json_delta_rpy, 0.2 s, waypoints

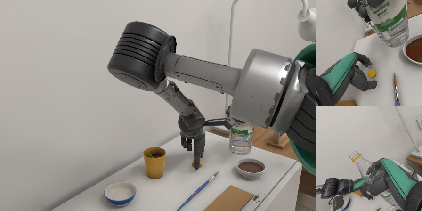R 510 201 169, -17 97 -17, 98 19 9, 20, tips 16 25 122, 21 63 123, 3 57 124, -13 64 121, -28 83 110. L 517 300 24, 0 0 -100, -97 25 0, 54, tips 15 -13 124, 23 -81 125, 6 -82 126, -10 -40 66, -22 -39 60. Camera -345 477 548, 93 -6 -36, -7 -100 -2

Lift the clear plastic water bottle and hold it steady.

{"right": {"position": {"x": -0.3, "y": -0.3, "z": 0.8}, "rotation": {"roll": -0.1, "pitch": -0.1, "yaw": 0.0}, "grip": 0.06, "thumb": {"thumb_x": 3.0, "thumb_y": 22.3, "thumb_z": -5.4}, "index": {"index_x": -0.1, "index_y": -12.9, "index_z": -3.9}, "middle": {"middle_x": 1.1, "middle_y": -10.2, "middle_z": -4.8}, "ring": {"ring_x": 0.2, "ring_y": -3.2, "ring_z": -0.9}, "little": {"little_x": 0.0, "little_y": 0.6, "little_z": 0.0}}, "left": {"position": {"x": 0.0, "y": 0.2, "z": -9.0}, "rotation": {"roll": 0.0, "pitch": -0.1, "yaw": 0.0}, "thumb": {"thumb_x": 0.1, "thumb_y": -0.1, "thumb_z": 0.0}, "index": {"index_x": 0.0, "index_y": -0.1, "index_z": 0.0}, "ring": {"ring_x": 0.0, "ring_y": 0.5, "ring_z": -0.3}, "little": {"little_x": 0.2, "little_y": 0.1, "little_z": 0.0}}}
